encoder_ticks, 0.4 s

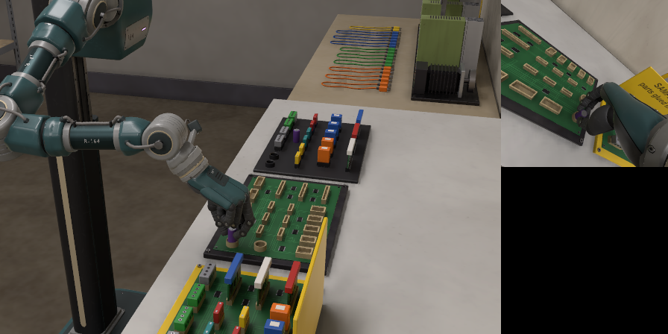R joints -13 61 11 105 58 -53 9, 477 -419 48, 5 4 -100, 100 1 5, 9, tips 14 34 124, 24 57 126, 6 59 125, -10 43 56, -22 41 51. Torso joints 770. Base. Camera 792 -1431 697, -24 87 -44, 96 26 0
1896,2746,2172,3242,2709,1440,2149,9,14,34,124,24,57,126,6,59,125,-10,43,56,-22,41,51,770,0,0,2048

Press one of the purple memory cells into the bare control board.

1894,2761,2190,3259,2722,1420,2159,16,14,29,124,25,63,125,6,64,125,-11,43,56,-21,41,52,770,0,0,2048
